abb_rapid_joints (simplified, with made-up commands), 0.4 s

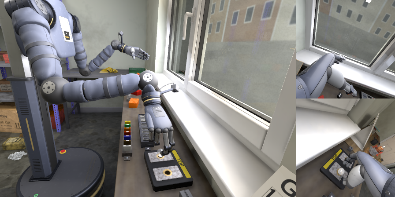R joints 23 29 -4 79 -6 -89 69, 549 -498 63, -1 0 -100, 28 -96 0, 39, tips 14 20 124, 24 75 125, 6 73 125, -10 40 63, -22 40 57. L joints 3 20 9 130 38 -63 57, 527 210 293, 45 -74 -50, -88 -46 -11, 96, tips 15 12 123, 21 -106 124, 4 -106 125, -13 -107 122, -28 -104 102. Torso joints 706. Camera 442 -927 376, 12 94 -32, 99 -11 5
T_ROB_R: MoveAbsJ [22.5,28.8,-4.0,79.2,-6.2,-88.8,68.9], v10, fine, tool0;
T_ROB_R: g_MoveTo 39.3;
T_ROB_R: Set_thumb [14.2,19.8,123.7];
T_ROB_R: Set_index [23.6,74.8,124.9];
T_ROB_R: Set_middle [6.3,73.5,125.1];
T_ROB_R: Set_ring [-9.9,40.0,63.4];
T_ROB_R: Set_little [-21.9,40.0,56.7];
T_ROB_L: MoveAbsJ [3.2,20.1,8.7,129.7,38.4,-63.1,56.7], v10, fine, tool0;
T_ROB_L: g_MoveTo 96.0;
T_ROB_L: Set_thumb [15.0,12.0,123.1];
T_ROB_L: Set_index [21.1,-105.6,124.2];
T_ROB_L: Set_middle [4.0,-106.2,125.3];
T_ROB_L: Set_ring [-12.6,-106.9,121.5];
T_ROB_L: Set_little [-28.1,-104.4,102.2];
Set_torso [706.3];

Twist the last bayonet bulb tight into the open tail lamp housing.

T_ROB_R: MoveAbsJ [18.6,27.0,-6.4,90.7,-6.2,-92.9,66.1], v200, fine, tool0;
T_ROB_R: g_MoveTo 40.1;
T_ROB_R: Set_thumb [14.7,19.4,123.7];
T_ROB_R: Set_index [23.6,74.4,124.9];
T_ROB_R: Set_middle [6.3,73.3,125.1];
T_ROB_R: Set_ring [-9.9,40.2,65.4];
T_ROB_R: Set_little [-21.6,39.6,58.5];
T_ROB_L: MoveAbsJ [3.1,20.1,8.8,129.7,38.5,-63.1,56.7], v10, fine, tool0;
